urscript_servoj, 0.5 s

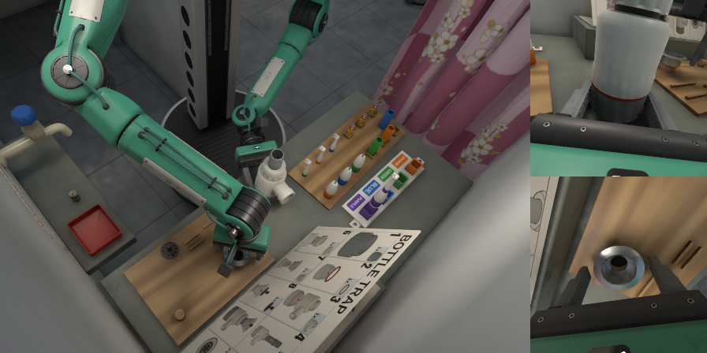R joints 56 39 -75 69 67 -74 71, 660 -332 851, 0 -1 -100, -65 -76 1, 84. L joints 12 -8 -63 62 -91 -47 108, 538 -175 820, 97 -24 -9, -24 -97 1, 71. Torso joints 787. Base. Camera 887 -514 1696, -37 34 -86, 52 85 11
servoj([0.9747, 0.6819, -1.3077, 1.2086, 1.1694, -1.2990, 1.2316]) # right
rq_move(61) # right
servoj([0.2074, -0.1315, -1.0942, 1.0755, -1.5842, -0.8223, 1.8816]) # left
rq_move(91) # left
set_torso([0.787])
set_base([0.000, 0.000, 0.0000])

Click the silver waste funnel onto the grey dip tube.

servoj([0.9764, 0.6831, -1.3060, 1.2107, 1.1712, -1.3028, 1.2312]) # right
rq_move(135) # right
servoj([0.2078, -0.1314, -1.0943, 1.0753, -1.5843, -0.8217, 1.8843]) # left
rq_move(105) # left
